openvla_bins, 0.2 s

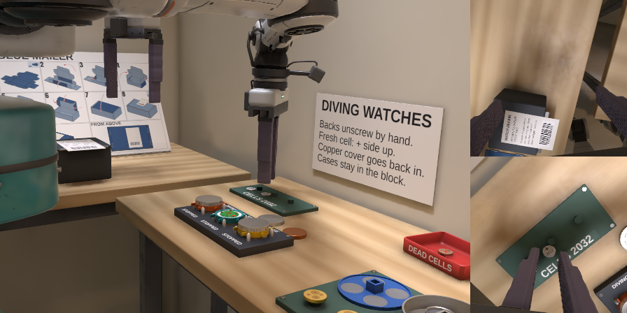R 60 35 966, -3 98 20, -29 19 -94, 27. L -221 -133 1088, -3 98 20, 78 15 -61, 128. Base. Camera 277, 3 -98 -20

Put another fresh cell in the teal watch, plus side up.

128 135 129 128 128 128 53 128 128 128 128 128 128 255 128 128 128
